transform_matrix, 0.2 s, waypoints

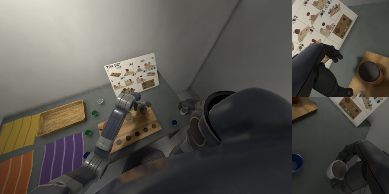R 262 -412 91, 0 0 -100, 99 17 0, 38, tips 15 18 124, 23 71 126, 6 71 125, -10 43 56, -22 41 51. L 420 -114 161, 0 1 -100, -83 55 0, 71, tips 15 -4 125, 24 -90 125, 7 -91 125, -10 -40 66, -22 -39 59. Base. Head -25 56. Camera 96 -31 739, 50 -23 -83, -42 -91 0
right matrix: -0.170 0.985 0.001 0.262 0.985 0.170 -0.002 -0.412 -0.002 0.001 -1.000 0.091; gripper: 0.038; thumb: 0.015 0.018 0.124; index: 0.023 0.071 0.126; middle: 0.006 0.071 0.125; ring: -0.010 0.043 0.056; little: -0.022 0.041 0.051
left matrix: -0.555 -0.832 0.003 0.420 -0.832 0.555 0.005 -0.114 -0.006 0.000 -1.000 0.161; gripper: 0.071; thumb: 0.015 -0.004 0.125; index: 0.024 -0.090 0.125; middle: 0.007 -0.091 0.125; ring: -0.010 -0.040 0.066; little: -0.022 -0.039 0.059
base: 0.000 0.000 0.000
head: -0.435 0.981

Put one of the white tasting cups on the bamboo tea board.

right matrix: -0.162 0.987 -0.005 0.257 0.987 0.162 -0.004 -0.376 -0.003 -0.005 -1.000 0.101; gripper: 0.024; thumb: 0.016 0.029 0.123; index: 0.023 0.066 0.125; middle: 0.006 0.066 0.124; little: -0.021 0.040 0.052
left matrix: -0.583 -0.812 0.006 0.450 -0.812 0.583 0.002 -0.073 -0.006 -0.004 -1.000 0.161; gripper: 0.066; thumb: 0.015 -0.010 0.124; index: 0.024 -0.087 0.125; middle: 0.006 -0.088 0.125; ring: -0.010 -0.040 0.065; little: -0.021 -0.040 0.059
